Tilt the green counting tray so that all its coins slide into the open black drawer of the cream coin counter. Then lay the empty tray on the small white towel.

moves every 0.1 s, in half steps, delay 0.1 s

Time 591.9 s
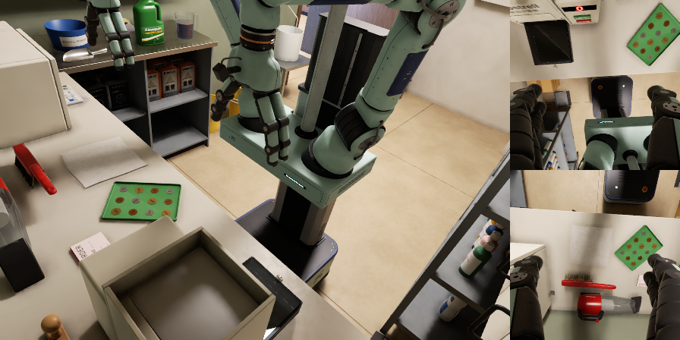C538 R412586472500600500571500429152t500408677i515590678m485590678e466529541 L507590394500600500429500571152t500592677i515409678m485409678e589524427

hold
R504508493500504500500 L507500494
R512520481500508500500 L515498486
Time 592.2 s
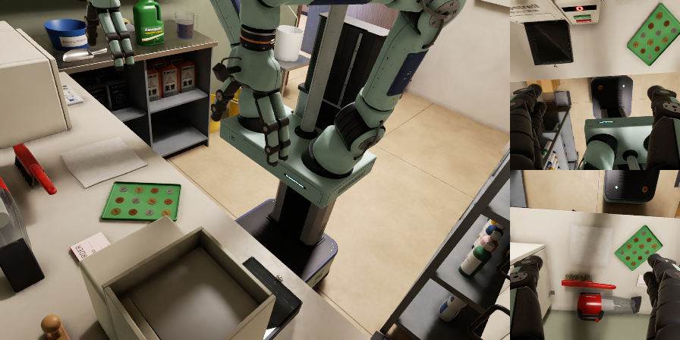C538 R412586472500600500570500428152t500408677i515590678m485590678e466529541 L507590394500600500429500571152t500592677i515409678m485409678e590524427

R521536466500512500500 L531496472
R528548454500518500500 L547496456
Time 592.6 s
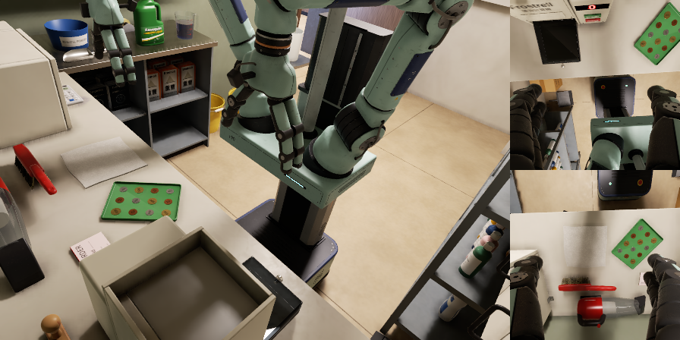C538 R418596462500600501560500420152t500408677i515590678m485590678e465530537 L517589385500600500429500571152t500592677i515409678m485409678e595524427

R544578426498528500500 L584492421
R547584421498530500500 L591492415
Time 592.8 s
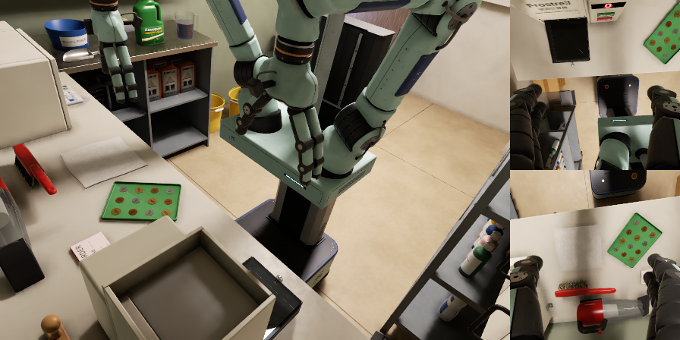C538 R422605455500600501552501414152t500408677i515590678m485590678e464531533 L526588377500600500429500571152t500592677i515409678m485409678e599524427

R549586419498532500500 L595492412
R548588417498534500500 L595492412
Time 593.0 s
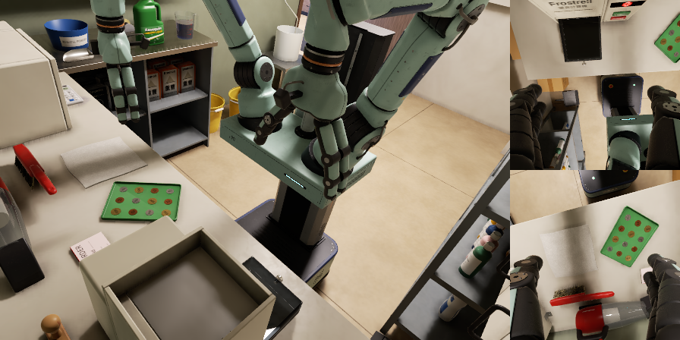C538 R428614446500600501541501409152t500408677i515590678m485590678e462533527 L536587367500600500429499571152t500592677i515409678m485409678e602524427

R547586419498532500500 L591494415
R544582424498530500500 L586494420
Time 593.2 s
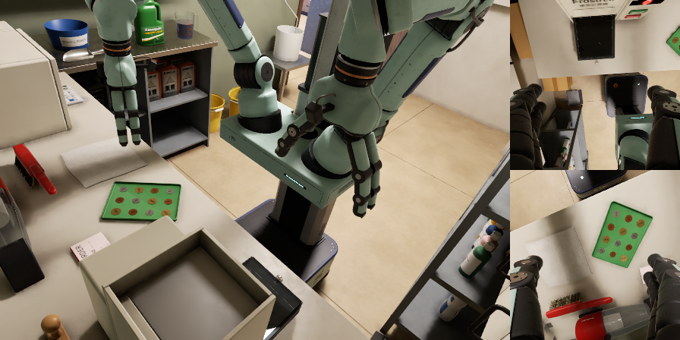C538 R433623437500600501529501404152t500408677i515590678m485590678e460536519 L546587358500600500430499571152t500592677i515409678m485409678e603525425

R540572433498526500500 L578494429
R533562441498522500500 L567494437
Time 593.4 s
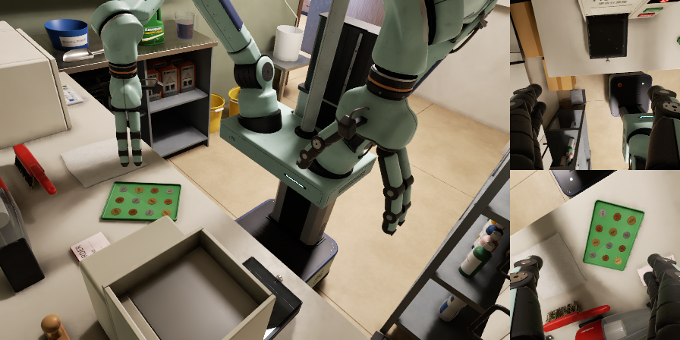C538 R437631430500600501519501402152t500408677i515590678m485590678e459539512 L554586350499600501429499571152t500592677i515409678m485409678e604525424

R528550452498518500500 L551496453
R522540462498516500500 L532496470
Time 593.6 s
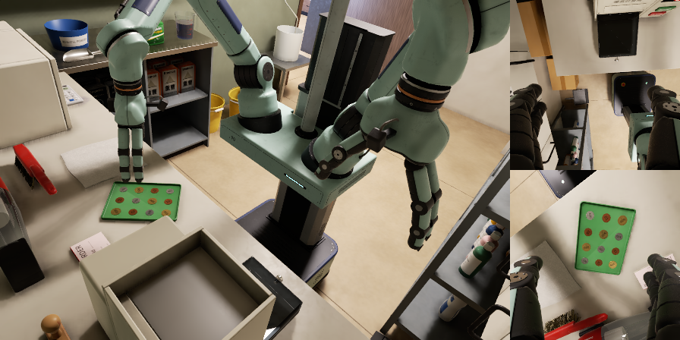C538 R440637424500600501513501401152t500408677i515590678m485590678e459542507 L560586345500600501429499571152t500592677i515409678m485409678e603526422

R513524478 L517498484
R504510491 L507498494
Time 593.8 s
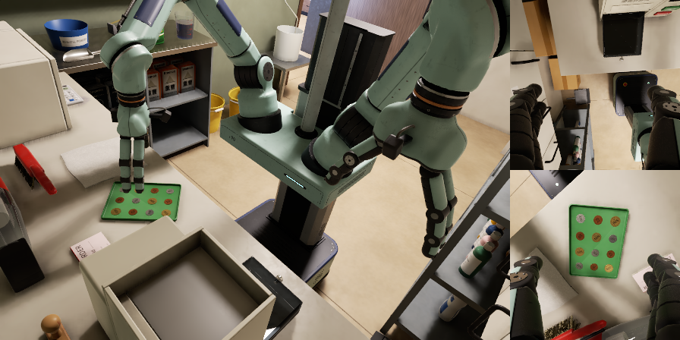C538 R442640422500600501508501400152t500408677i515590678m485590678e459543504 L562585343500600500429500571152t500592677i515409678m485409678e603527421

R500500500498500499500
R500498500
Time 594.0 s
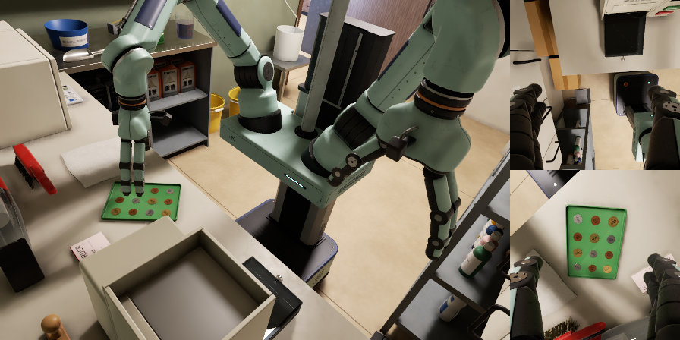C538 R442640421500600500508500400152t500408677i515590678m485590678e459543504 L563585343500600500429500571152t500592677i515409678m485409678e603527421

hold
R500516500
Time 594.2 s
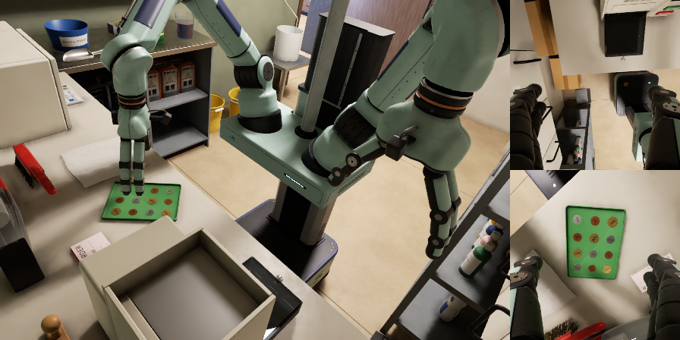C538 R442640421500600500508500400152t500408677i515590678m485590678e459543504 L563585343500600500429500571152t500592677i515409678m485409678e603527421

R499538502
R497566503500502500500
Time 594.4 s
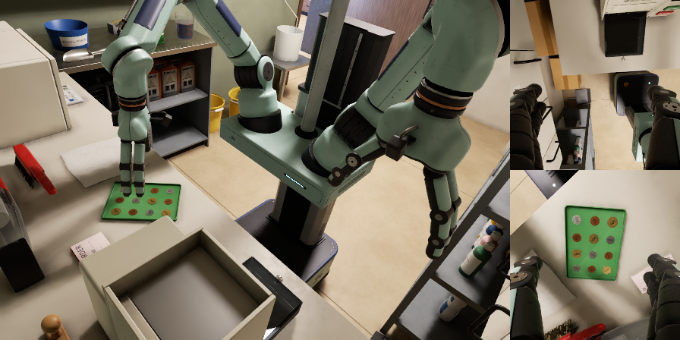C538 R442644422500600500508500400152t500408677i515590678m485590678e458544503 L563585343500600500429500571152t500592677i515409678m485409678e603527421

R497586503
R500592502
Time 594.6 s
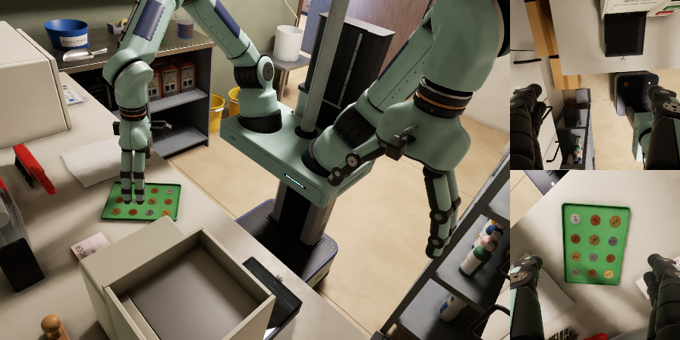C538 R442653422500600500507500400152t500408677i515590678m485590678e456547501 L563585343500600500429500571152t500592677i515409678m485409678e603527421

R500582502e477532481
R500566502
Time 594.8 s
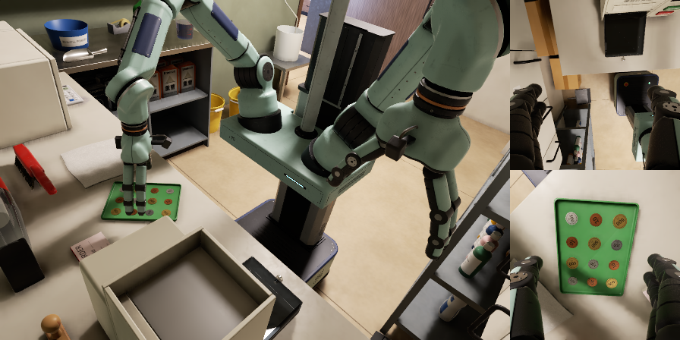C538 R442662422500600500507500400152t500408677i515590678m485590678e454550499 L563585343500600500429500571152t500592677i515409678m485409678e603527421

R498552500
R500536500
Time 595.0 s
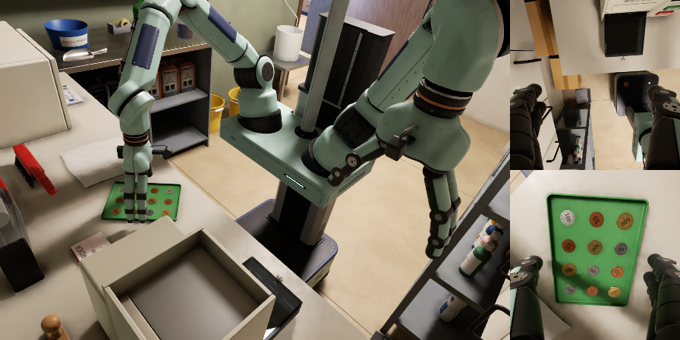C538 R442668422500600500507500400152t500408677i515590678m485590678e452553497 L563585343500600500429500571152t500592677i515409678m485409678e603527421

R502526500
R500516500
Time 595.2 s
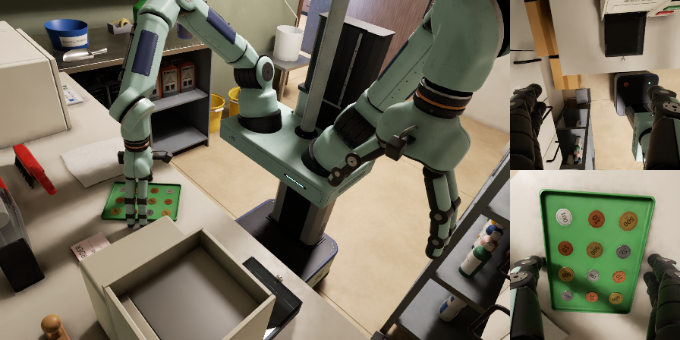C538 R442671422500600500507500400152t500408677i515590678m485590678e452554496 L563585343500600500429500571152t500592677i515409678m485409678e603527421

R498510500
R499510502
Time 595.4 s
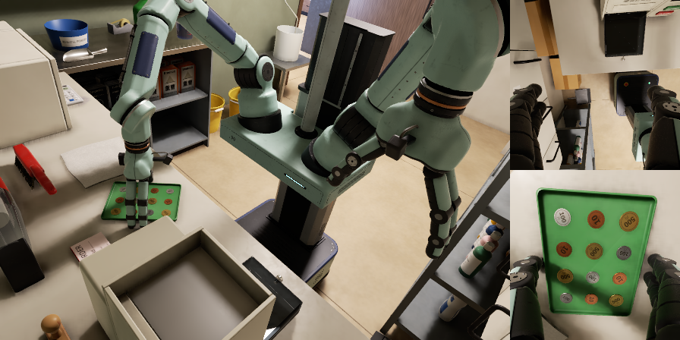C538 R442671422500600500507500400152t500407676i515590678m485590678e452554496 L563585343500600500429500571152t500592677i515409678m485409678e603527421

Rt500503500i500498500m500498500
Rt500506500i500495500m500495500
Rt500510500i500491500m500491500
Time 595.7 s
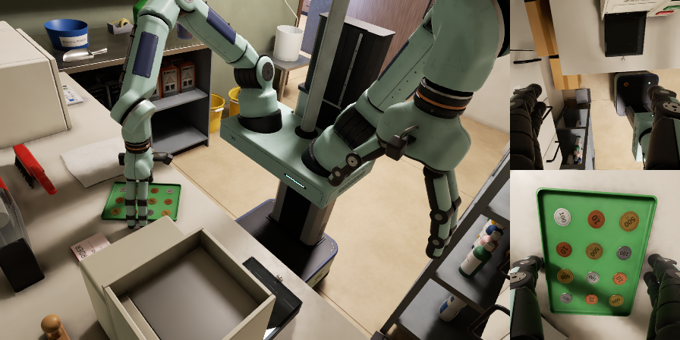C538 R442671422500600500507499400152t500407675i515590678m485590678e452554496 L563585343500600500429500571152t500592677i515409678m485409678e603527421

Rt500513501i500488500m500488500
Rt500515502i500486501m500486501
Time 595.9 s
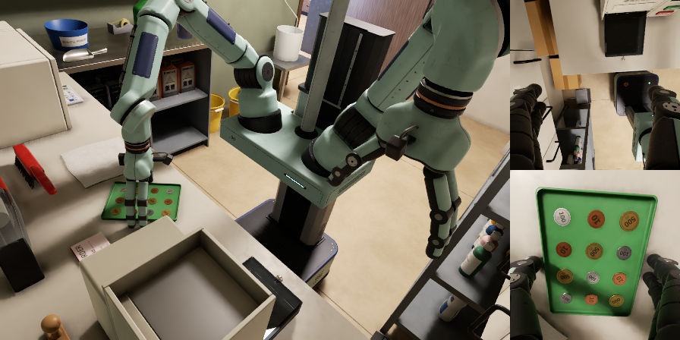C538 R442671422500600499507499400152t500411675i515585677m485586677e452554496 L563585343500600500429500571152t500592677i515409678m485409678e603527421

Ri500486501m500485501
R500510500t500502503i500496502m500496502
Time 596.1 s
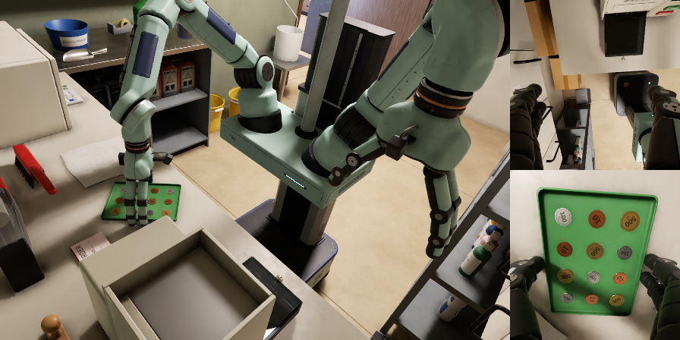C538 R442671422500600499508499400146t500413674i515582676m485582676e452554496 L563585343500600500429500571152t500592677i515409678m485409678e603527421

Rt500508504i500493503m500493503
Rt500514506i500490504m500491504
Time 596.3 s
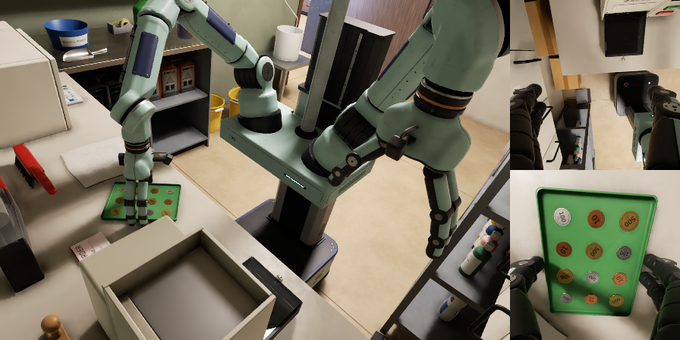C538 R442671422500600499507499400147t500412676i515581677m485581677e452554496 L563585343500600500429500571152t500592677i515409678m485409678e603527421

Rt500518505i500489503m500488503
Ri500488503
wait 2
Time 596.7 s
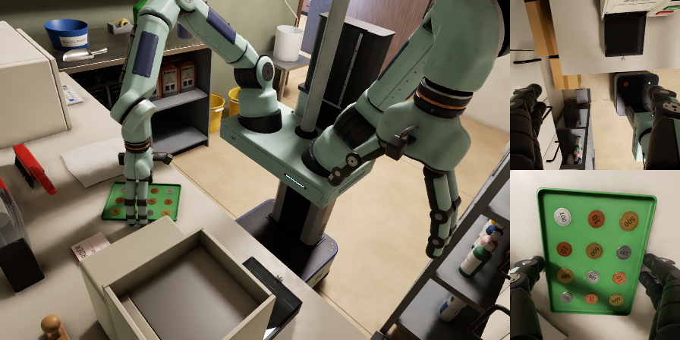C538 R442671422500600499507499400145t500413676i515581678m485581678e452554496 L563585343500600500429500571152t500592677i515409678m485409678e603527421

R500504502
R499498502
R500486502
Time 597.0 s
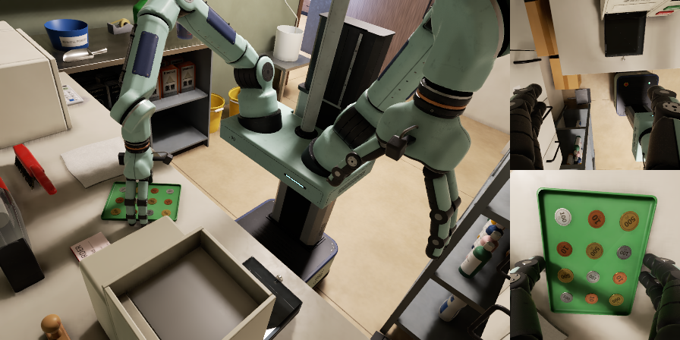C538 R442671422500600500508500400145t500414677i515581678m485581678e452554496 L563585343500600500429500571152t500592677i515409678m485409678e603527421

R500472500500500498500
R503458495497504488500
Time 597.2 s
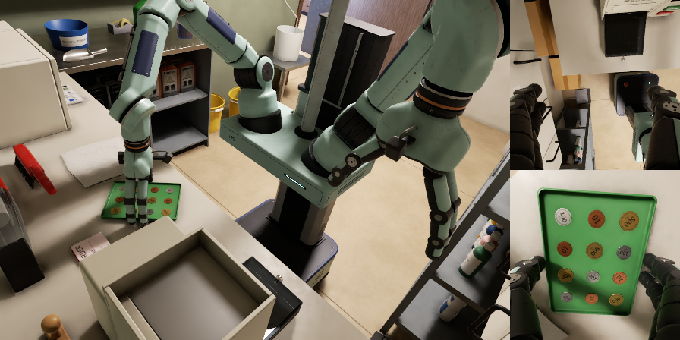C538 R442668422501600500508500400145t500414677i515581678m485581678e452553497 L563585343500600500429500571152t500592677i515409678m485409678e603527421

R504450493497508478500
R506448488495510470500
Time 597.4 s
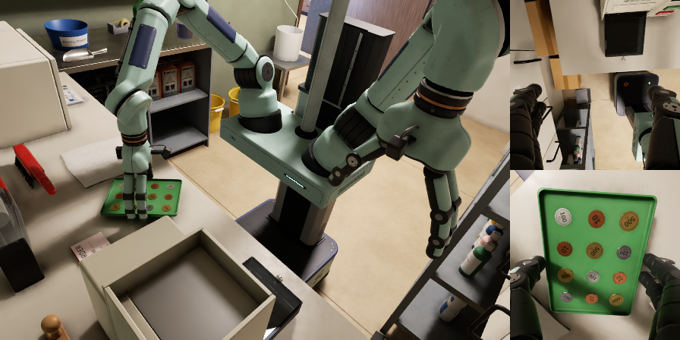C538 R442663421508600498505498400145t500414677i515581678m485581678e451553500 L563585343500600500429500571152t500592677i515409678m485409678e603527421

R511448485492512467500
R516452482493516469500
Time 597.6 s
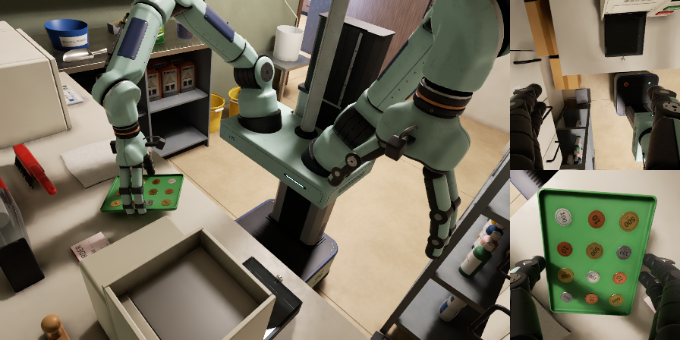C538 R444658419520598495500495400145t500414677i515581678m485581678e448554502 L563585343500600500429500571152t500592677i515409678m485409678e603527421

R522456479494518473500
R535464475495524481500
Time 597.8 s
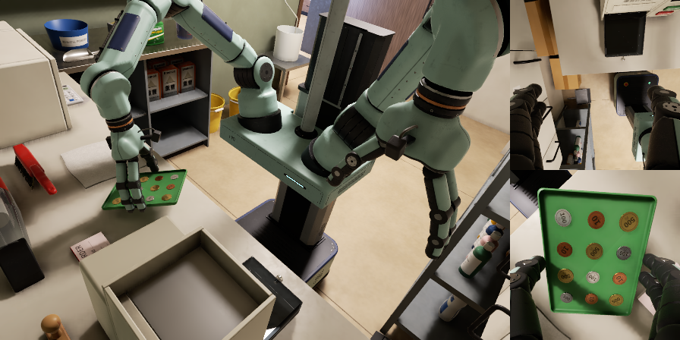C538 R446653417529595491493493400145t500414677i515581678m485581678e447554503 L563585343500600500429500571152t500592677i515409678m485409678e603527421

R547470473495532489500
R557474472496534493500
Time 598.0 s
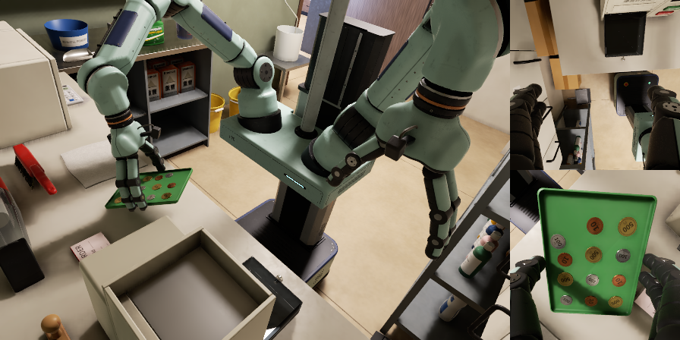C538 R451650414532594487481493402145t500414677i515581678m485581678e448553504 L562585343500600500429500571152t500592677i515409678m485409678e603527421

R560476474497536495500
R560482474497538495500
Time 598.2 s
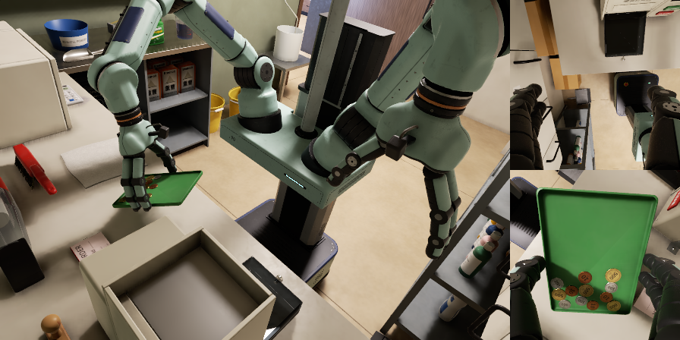C538 R458647411532593482468492406145t500414677i515581678m485581678e451550505 L563585343500600500429500571152t500592677i515409678m485409678e603527421

R561482471497538497500
R563484471497536497500
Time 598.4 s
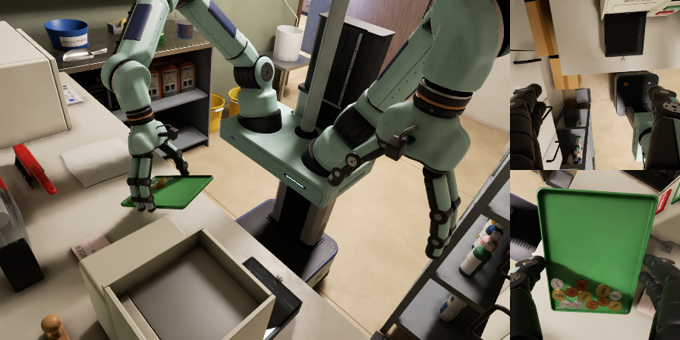C538 R464645408530592476455492411145t500414677i515581678m485581678e454546505 L563585343500600500429500571152t500592677i515409678m485409678e603527421

R563484471495536497500
R563484469495536497500
